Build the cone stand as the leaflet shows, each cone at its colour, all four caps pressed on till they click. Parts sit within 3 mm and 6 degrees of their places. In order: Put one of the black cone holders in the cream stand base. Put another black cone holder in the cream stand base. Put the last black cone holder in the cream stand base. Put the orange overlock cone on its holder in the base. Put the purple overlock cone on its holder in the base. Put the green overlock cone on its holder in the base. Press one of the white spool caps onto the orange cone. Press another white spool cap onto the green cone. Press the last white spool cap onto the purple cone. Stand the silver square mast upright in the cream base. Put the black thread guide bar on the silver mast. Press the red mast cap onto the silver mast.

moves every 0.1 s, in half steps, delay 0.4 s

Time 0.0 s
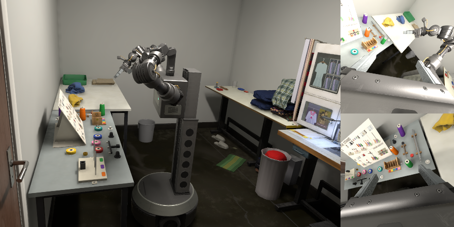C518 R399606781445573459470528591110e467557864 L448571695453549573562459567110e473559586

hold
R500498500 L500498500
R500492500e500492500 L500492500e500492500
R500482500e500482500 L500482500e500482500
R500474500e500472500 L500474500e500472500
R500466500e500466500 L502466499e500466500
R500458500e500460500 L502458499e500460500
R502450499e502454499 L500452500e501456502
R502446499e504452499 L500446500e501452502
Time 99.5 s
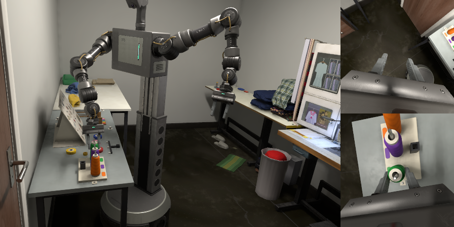C518 R412667575516592464409500459047e370569643 L570602562477587456412500547053e581484619

hold
R495476509 L475514495497508503500
R489450525 L447528489493518504500
R483430545496502498500e421450514 L418544485489526506500
R483428564491502495500 L402552482488530507500
R483450586484502493500 L394556481489534509500
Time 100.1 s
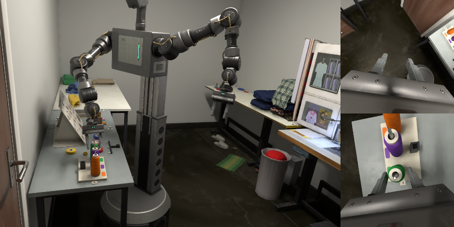C518 R411667576516592464409500459053e370569643 L570603562477587456412500547053e581484619

R489476603480504491500 L392556486489534509500
R493492614477506488500 L392554495489534512500
R493496617475506489500 L390554508490534510500
R489498613475506489500 L394548523492532509500
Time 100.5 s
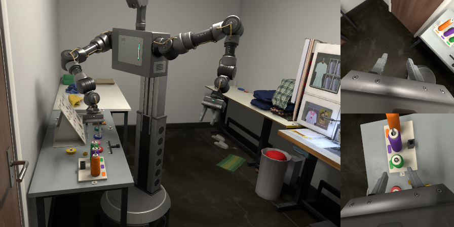C518 R408653586517590459408500460053e356561646 L553612559464582456423500563053e583494613

R484498612478508489500 L394544538493532511497
R477496613478508489500e442582659 L400542554493532511500
R471496612478508492500e457588681 L403538565495530509500
R461496613479510494500e474578685 L408534574496530508500
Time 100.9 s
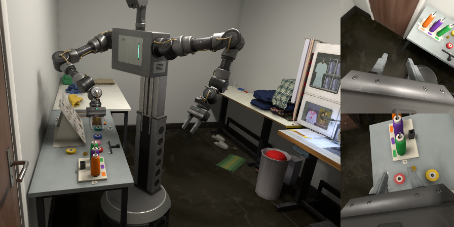C518 R407651608521581445407499464053e337566663 L530624559448576461440500580053e584510601

R456494609481510495500 L411530581496530508500
R450494609482512497500 L416528587498530507500
R447494606482514497500 L421526589499528506500
R445494606485514497500 L422524591501526504500
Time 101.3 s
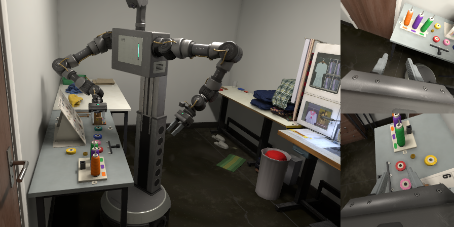C518 R403650631523570432405501469053e325580693 L510632571435571471459500591050e581524592

R445496606486514499500 L423524592500526503500
R443496604489514499500e507466637 L426524592498526501500
R440496607492516499500 L424526594500524500500
R439494605494518499500 L426526592502524499500e447588479
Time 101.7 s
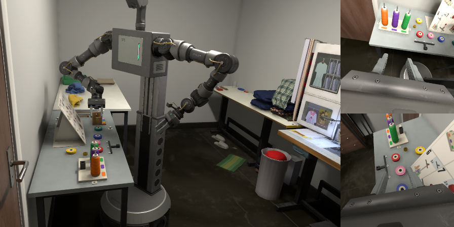C518 R393648653518561423403500477053e324588727 L493638589428567484479500598050e576538585

R440494604494518499500 L425524591502524499497e442590483
R441496601497518500500 L426524590499522496500e436594488
R440496604500520500500 L426526592501520494500
R440494604503522500500 L426526592499520493500
